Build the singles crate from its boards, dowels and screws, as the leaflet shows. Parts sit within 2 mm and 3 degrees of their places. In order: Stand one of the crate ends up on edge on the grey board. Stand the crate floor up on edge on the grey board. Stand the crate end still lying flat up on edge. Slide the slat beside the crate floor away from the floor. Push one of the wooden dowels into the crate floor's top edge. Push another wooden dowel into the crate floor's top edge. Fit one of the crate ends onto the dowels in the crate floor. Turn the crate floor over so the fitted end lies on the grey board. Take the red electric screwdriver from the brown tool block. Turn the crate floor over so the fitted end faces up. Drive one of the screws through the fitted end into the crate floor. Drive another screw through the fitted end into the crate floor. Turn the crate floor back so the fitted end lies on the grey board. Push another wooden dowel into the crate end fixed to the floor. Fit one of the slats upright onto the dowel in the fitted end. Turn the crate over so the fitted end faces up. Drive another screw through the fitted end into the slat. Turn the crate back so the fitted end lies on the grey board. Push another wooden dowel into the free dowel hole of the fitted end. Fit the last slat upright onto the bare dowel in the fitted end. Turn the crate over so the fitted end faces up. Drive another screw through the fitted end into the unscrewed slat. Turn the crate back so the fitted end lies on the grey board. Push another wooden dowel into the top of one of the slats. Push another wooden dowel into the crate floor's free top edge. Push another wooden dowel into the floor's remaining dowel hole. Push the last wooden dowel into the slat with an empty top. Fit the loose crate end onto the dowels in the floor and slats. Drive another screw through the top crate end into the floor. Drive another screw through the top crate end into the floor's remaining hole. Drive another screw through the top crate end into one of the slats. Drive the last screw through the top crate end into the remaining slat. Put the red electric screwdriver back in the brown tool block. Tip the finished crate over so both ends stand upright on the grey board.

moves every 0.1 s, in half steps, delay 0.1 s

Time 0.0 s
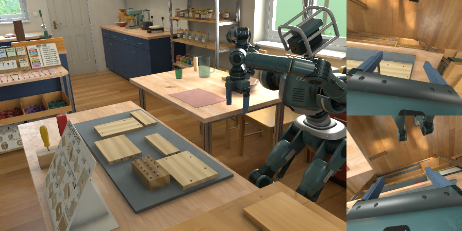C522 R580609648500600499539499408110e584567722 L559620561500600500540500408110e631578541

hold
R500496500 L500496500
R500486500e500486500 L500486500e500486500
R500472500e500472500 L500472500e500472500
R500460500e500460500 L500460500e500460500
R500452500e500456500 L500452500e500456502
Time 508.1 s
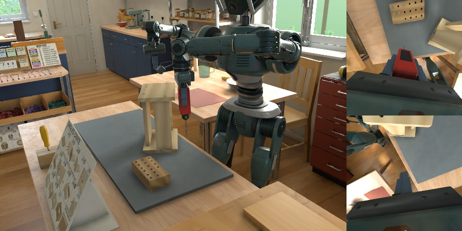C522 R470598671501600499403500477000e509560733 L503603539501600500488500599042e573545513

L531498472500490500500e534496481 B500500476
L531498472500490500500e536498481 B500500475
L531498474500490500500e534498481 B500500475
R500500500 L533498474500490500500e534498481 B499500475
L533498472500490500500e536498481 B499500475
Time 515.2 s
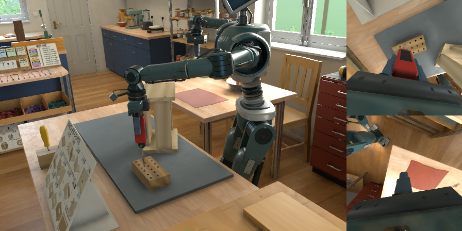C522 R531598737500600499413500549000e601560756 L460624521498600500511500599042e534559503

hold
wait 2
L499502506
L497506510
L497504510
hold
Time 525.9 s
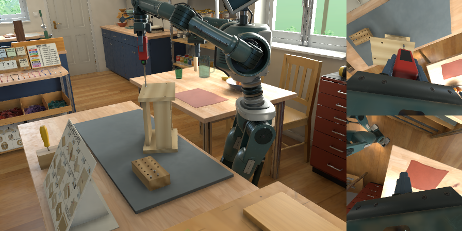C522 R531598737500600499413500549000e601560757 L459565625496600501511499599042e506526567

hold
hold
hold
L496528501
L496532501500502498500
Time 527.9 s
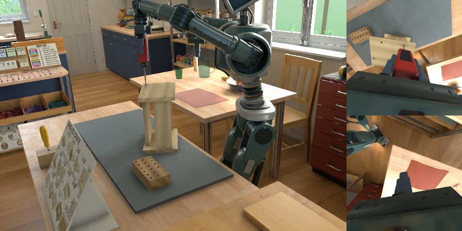C522 R531598737500600499413500549000e601560756 L459568625496600501509499600042e505527566

hold
L496542502
hold
L494542503
L494542503
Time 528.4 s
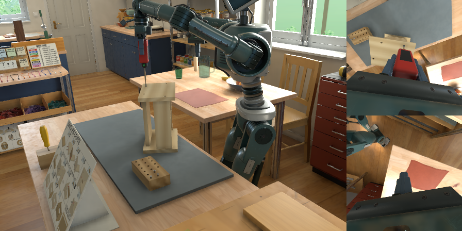C522 R531598737500600499413500549000e601560756 L459569625496600501508499600042e505527566

L496542502
L496542502
L496542502
L494542503
L494542503
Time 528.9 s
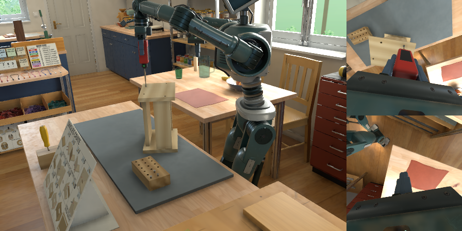C522 R531598737500600499413500549000e601560757 L459570625496600501508499600042e505527565

L496542502
L496542502
hold
hold
hold
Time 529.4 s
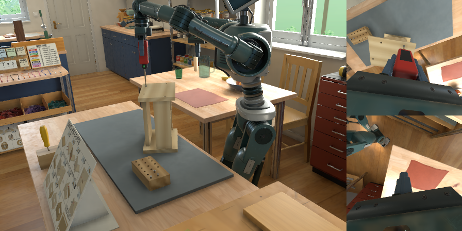C522 R531598737500600499413500549000e601560757 L459570625496600501508499600042e505527565

L496540502
L496540502
hold
L496540502
hold
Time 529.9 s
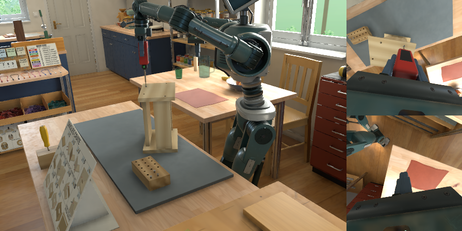C522 R531598737500600499413500549000e601560757 L459571625496600501508500600042e505528565

L496540502
hold
L496540501
hold
L496540502
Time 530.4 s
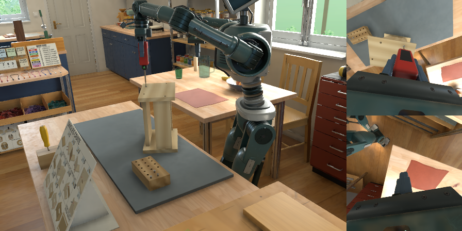C522 R531598737500600499413500549000e601560757 L459572625496600501507499600042e504528565

hold
L496540502
hold
L496540502
hold
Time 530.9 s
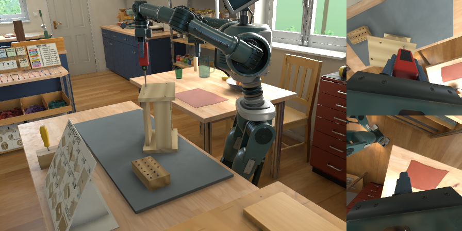C522 R531598737500600499413500549000e601560757 L459572625496600501507499600042e504528565

hold
L496538502
hold
hold
hold
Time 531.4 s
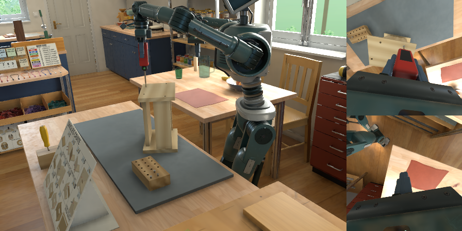C522 R531598737500600499413500549000e601560757 L458573625496600501506499600042e504528565

L496522502
L496508502
L498488500
L499468496
L504452481
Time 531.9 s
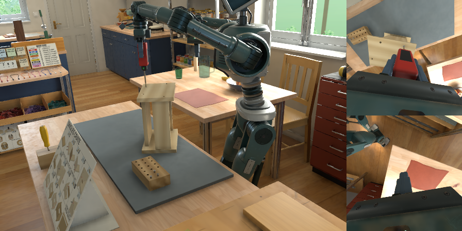C522 R530598737500600499413501549000e601560757 L458572625498600501511500599042e504529565

L505458463
L504468435
L502474409500500498500
L504480395
L506488390498502498500
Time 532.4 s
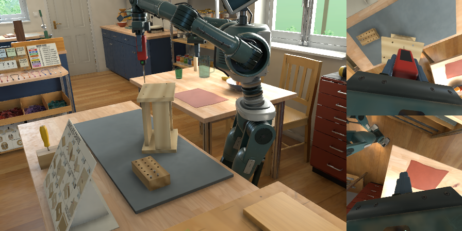C522 R531598737500600499413501549000e601560757 L458562609498600501512499599042e507525556

L506498390
L504508393
L506520392e532516423
L508530394500502498500e535520425
L509540400
